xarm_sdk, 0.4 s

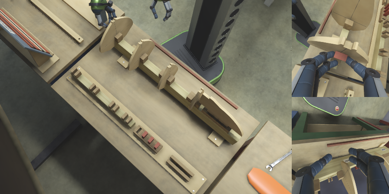R 227 -71 143, 29 50 -81, -48 81 33, 41, tips 0 -29 145, 12 29 147, -12 29 146. L 497 -132 218, -15 48 -86, 86 49 12, 19, tips 0 20 145, 12 -21 147, -12 -13 145. Base. Camera 783 665 1424, -18 -29 -94, -84 54 -1
right.set_servo_cartesian([227.5, -71.1, 142.5, 157.8, 28.4, -160.6])
right.set_gripper_position(276)
right.move_thumb(0.0, -29.4, 144.9)
right.move_index(11.5, 28.6, 146.6)
right.move_middle(-11.5, 28.7, 146.4)
left.set_servo_cartesian([496.7, -131.9, 218.3, 172.0, -29.2, 123.4])
left.set_gripper_position(130)
left.move_thumb(0.0, 19.6, 145.1)
left.move_index(11.5, -21.1, 146.7)
left.move_middle(-11.5, -12.5, 144.5)
base.move(0.0, 0.0, 0.0)

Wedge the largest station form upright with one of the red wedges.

right.set_servo_cartesian([227.7, -71.3, 142.5, 157.7, 28.4, -160.6])
right.set_gripper_position(277)
right.move_thumb(0.0, -29.1, 144.9)
right.move_index(11.5, 28.8, 146.6)
right.move_middle(-11.5, 28.5, 146.4)
left.set_servo_cartesian([495.7, -128.4, 185.5, 172.9, -28.7, 124.5])
left.set_gripper_position(28)
left.move_thumb(0.0, 13.0, 142.9)
left.move_index(11.5, -9.6, 143.0)
left.move_middle(-11.5, -11.8, 144.5)
